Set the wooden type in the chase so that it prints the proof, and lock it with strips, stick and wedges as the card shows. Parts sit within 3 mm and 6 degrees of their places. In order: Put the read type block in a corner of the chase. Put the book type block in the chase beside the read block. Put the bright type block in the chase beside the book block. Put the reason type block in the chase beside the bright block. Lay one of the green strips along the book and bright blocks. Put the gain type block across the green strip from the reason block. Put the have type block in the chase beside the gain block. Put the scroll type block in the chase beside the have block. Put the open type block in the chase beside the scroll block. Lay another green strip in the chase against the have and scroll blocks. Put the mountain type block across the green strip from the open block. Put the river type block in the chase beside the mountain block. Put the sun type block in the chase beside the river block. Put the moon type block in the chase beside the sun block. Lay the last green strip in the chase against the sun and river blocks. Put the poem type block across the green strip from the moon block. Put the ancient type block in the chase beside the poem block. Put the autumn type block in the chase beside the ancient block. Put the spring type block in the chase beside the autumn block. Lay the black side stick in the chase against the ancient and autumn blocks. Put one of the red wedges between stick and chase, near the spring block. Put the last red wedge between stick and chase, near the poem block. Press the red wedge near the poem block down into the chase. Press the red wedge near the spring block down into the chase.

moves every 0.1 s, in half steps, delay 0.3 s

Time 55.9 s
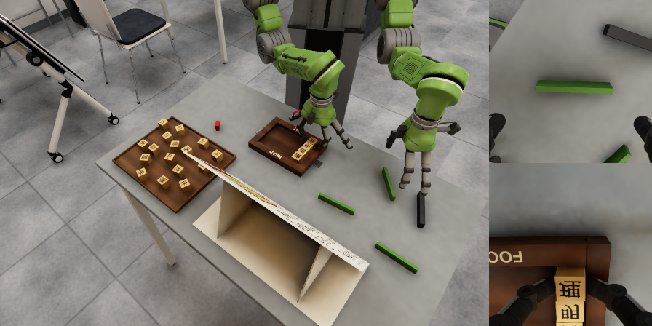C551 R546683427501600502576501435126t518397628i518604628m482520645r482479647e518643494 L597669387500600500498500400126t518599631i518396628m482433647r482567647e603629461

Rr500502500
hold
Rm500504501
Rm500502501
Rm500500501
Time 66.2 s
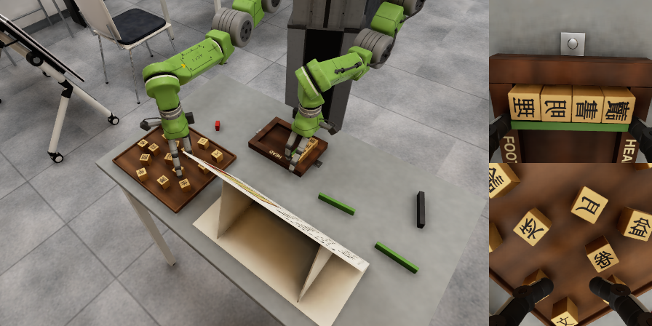C551 R446676414500600500478500598126t518396628i518604628m482524647r482476647e487617479 L537683416500600500435500424126t518599631i518397628m482442646r482559646e589636471

L504502500r500491501
Lm500509501
hold
Lr500493501
hold
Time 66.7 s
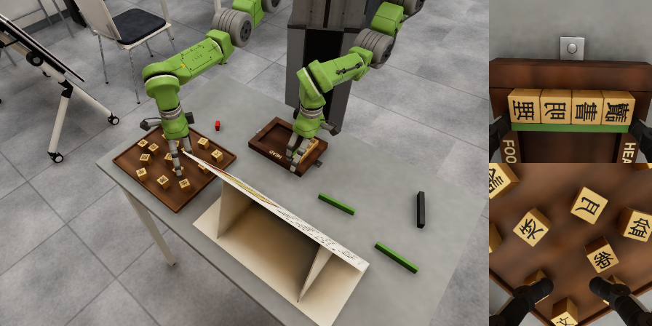C551 R446676414500600500478500598126t518396628i518604628m482524647r482476647e487617479 L538683416500600500435500424126t518599631i518397628m482442646r482558646e590636471

Lm500497500r500503500
Lm500498500r500502500
hold
Lm500498501r500501501
Lm500499501
hold
Lm500498500r500502500
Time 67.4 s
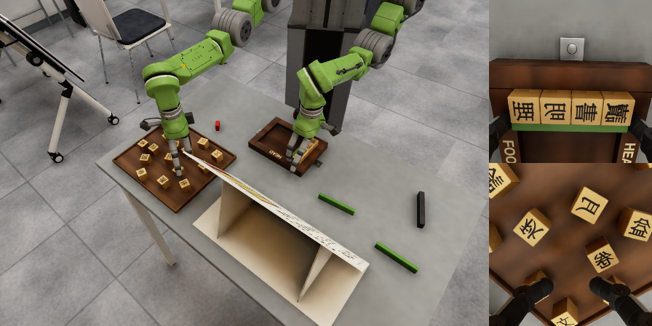C551 R446676414500600500478500598126t518396628i518604628m482524647r482476647e487617479 L538683416500600500435500424126t518599631i518397628m482440646r482560646e590636471

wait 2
Lm500496500r500504500
Lm500495499r500505499
Lm500494499r500506499
L502502502r500507498
L502500502m500499500
L502492502r500505499
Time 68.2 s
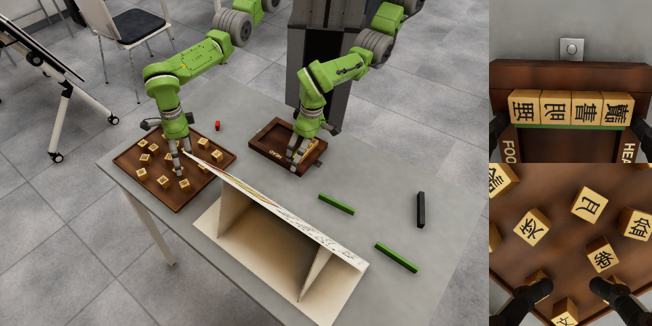C551 R446676414500600500478500598126t518396628i518604628m482524647r482476647e487617479 L538683416500600500435500424126t518599631i518397628m482435647r482564647e590636471

L502482502m500502501r500500501
L504468500500498500500m500501500r500498501
L512458496500494500500
L532464485500482500500m500499500r500498501
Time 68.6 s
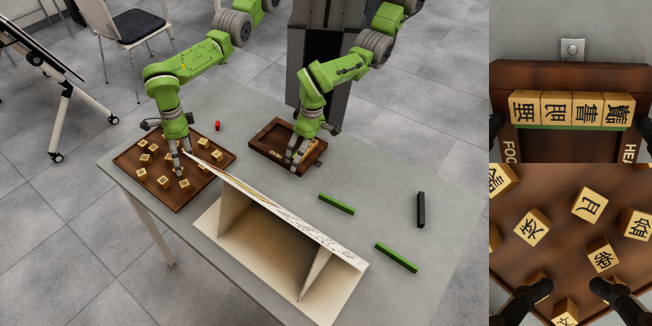C551 R446676414500600500478500598126t518396628i518604628m482524647r482476647e487617479 L538683416500600500435500424126t518599631i518397628m482433646r482570645e590636471

L551476473500470500500
L577488460500456500500
L597496450500444500500
L605498444500438500500
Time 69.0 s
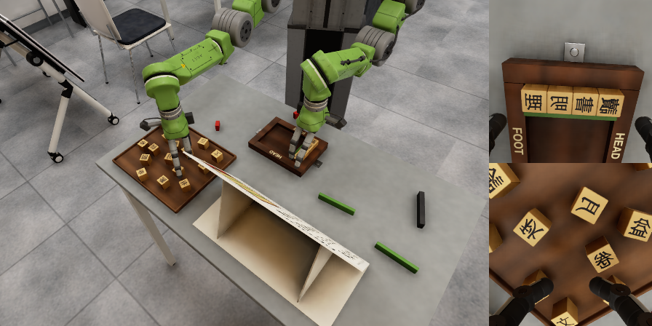C551 R446676414500600500478500598126t518396628i518604628m482524647r482476647e487617479 L543675413500600500442500418126t518599631i518397628m482433646r482568646e591633470

L607500442500438498500
L607500442500436498500
L607500444500436498500
L603498444500436498500
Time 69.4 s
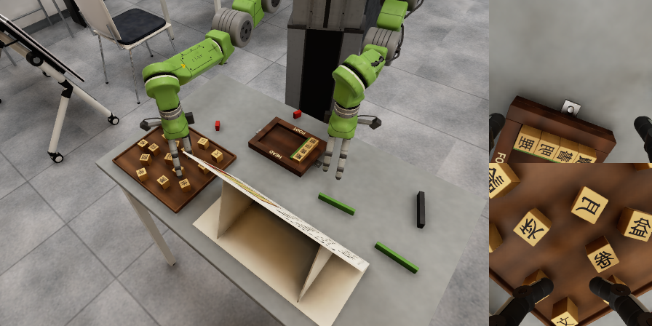C551 R446676414500600500478500598126t518396628i518604628m482524647r482476647e487617479 L563674402499600500480500402126t518599631i518397628m482433646r482568647e596634468

L603498442498436498500
L603498442498436498500
L601500442500436498500
L599502440500436498500
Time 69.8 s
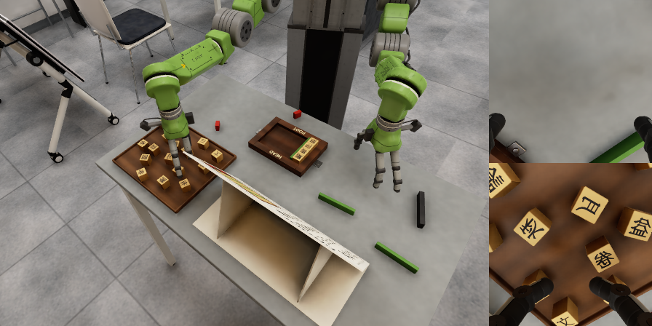C551 R446676414500600500478500598126t518396628i518604628m482524647r482476647e487617479 L585674390499600501528501404126t518599631i518397628m482433646r482568647e601634461

L597504440498438498500
L587508446498442498500
L575510454498450498500
L553508467498466498500
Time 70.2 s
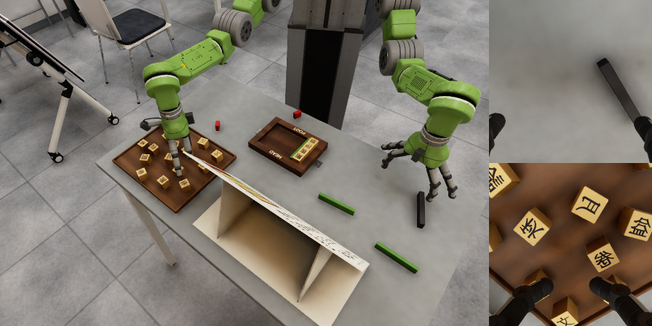C551 R446676414500600500478500598126t518396628i518604628m482524647r482476647e487617479 L606675377500600501569501428126t518599631i518397628m482433646r482568647e607632449

L532506481498480498500
L512502492498490498500
hold
L500498502498500500500
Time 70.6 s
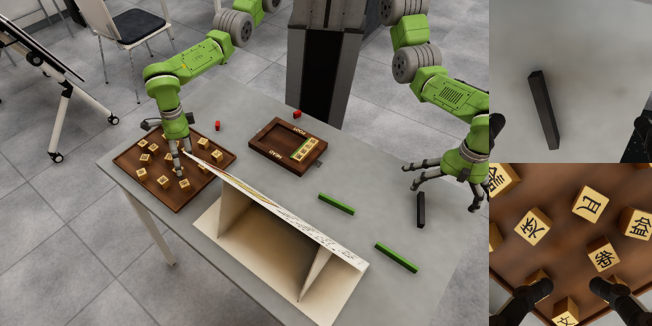C551 R446676413500600500478500598126t518396628i518604628m482524647r482476647e487617479 L620677368500600501588501452126t518599631i518397628m482433646r482568647e611631442

hold
hold
B501501499
B504504490
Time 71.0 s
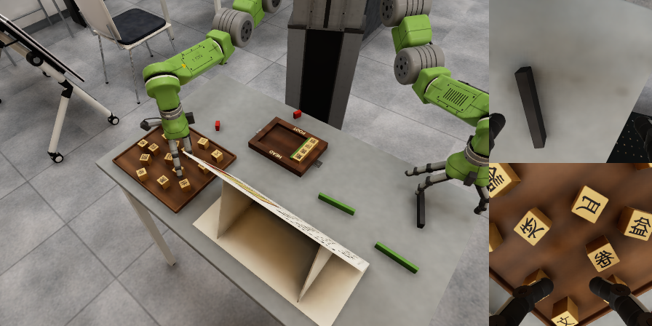C551 R446676414500600500478500598126t518396628i518604628m482524647r482476647e487617479 L622677367500600500590500456126t518599631i518397628m482433646r482568647e612631442

B510511474
B517519456
B523525444
B526527438
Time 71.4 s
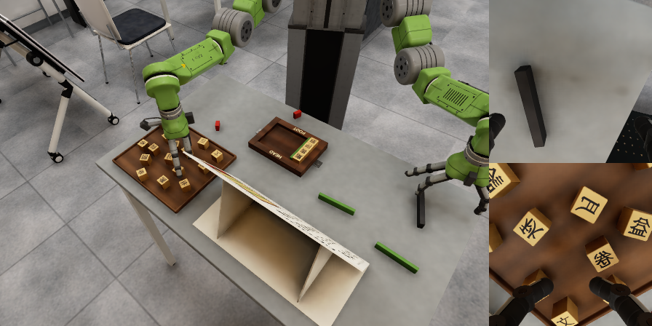C551 R444676415500600500480500598126t518396628i518604628m482524647r482476647e487617479 L619677365500600500589500454126t518599631i518397628m482433646r482568647e610631438

B526526439
B522523446
B516517459
B509509477
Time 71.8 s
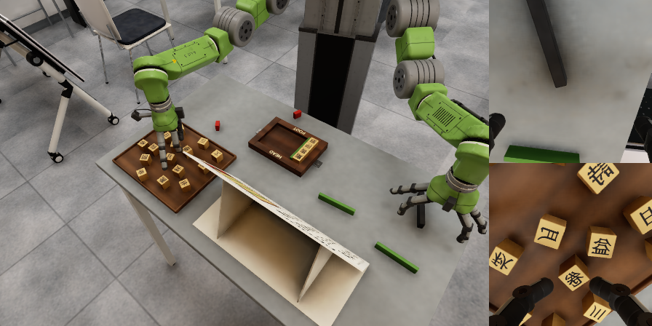C551 R436676423500600500497500600126t518396628i518604628m482524647r482476647e488617479 L600678344500600500580500440126t518599631i518397628m482433646r482568647e602631417

hold
hold
hold
hold
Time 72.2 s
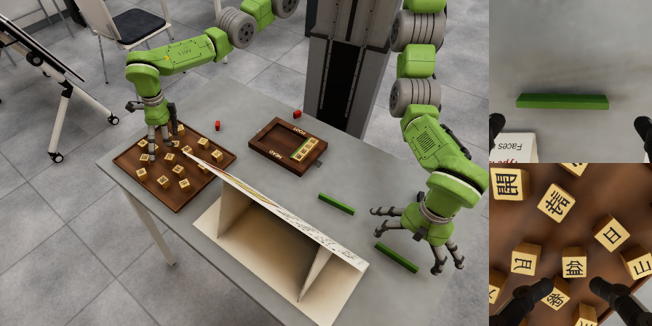C551 R431676429500600500507500600126t518396628i518604628m482524647r482476647e489617480 L586678334500600501573500432126t518599631i518397628m482433646r482568647e598631409

hold
hold
hold
hold
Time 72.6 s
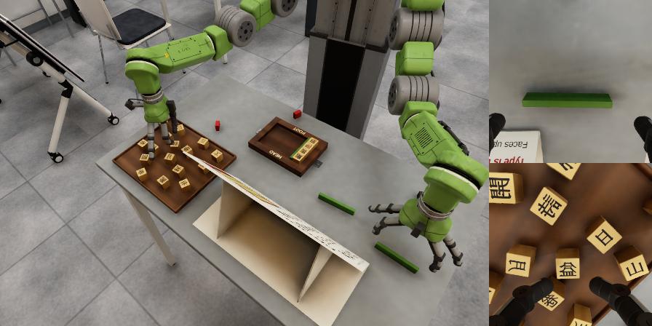C551 R431676430500600500507500600126t518396628i518604628m482524647r482476647e489617480 L586677335500600500573500432126t518599631i518397628m482433646r482568647e597631409

hold
R500498502500494500500
R500500500500486500500
R498500498500478500500
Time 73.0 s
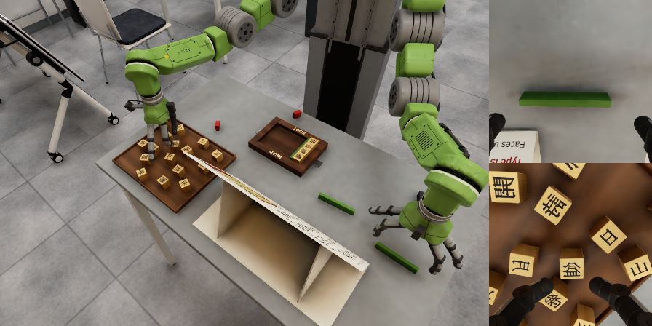C551 R431676429500600500507500600126t518396628i518604628m482524647r482476647e489617480 L586678334500600500573500432126t518599631i518397628m482433646r482568647e598631409

R498500498500472500500
R498500500500474502500
R500500502498482502500
R502498502498490500500
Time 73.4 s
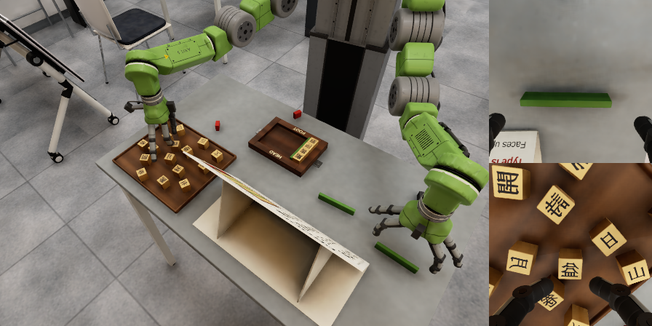C551 R430676429500600500495500600126t518396628i518604628m482524647r482476647e488616479 L586677334500600500573500432126t518599631i518397628m482433646r482568647e597631409

hold
R500500502
hold
R500500502500502500500
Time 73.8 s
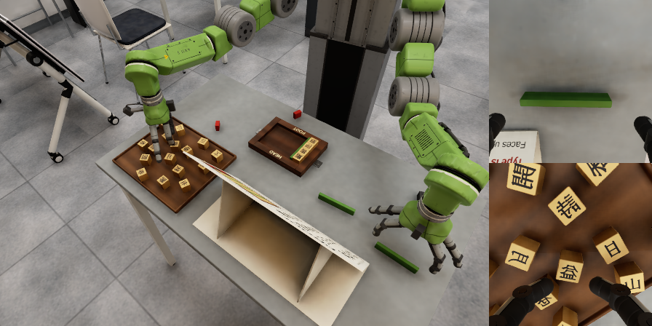C551 R430676429500600500483500599126t518396628i518604628m482524647r482476647e489616480 L586677334500600500573500432126t518599631i518397628m482433646r482568647e597631409

R502508502500504500500
R502520502500504500500
R502528502500506500500
R502530502500506500500
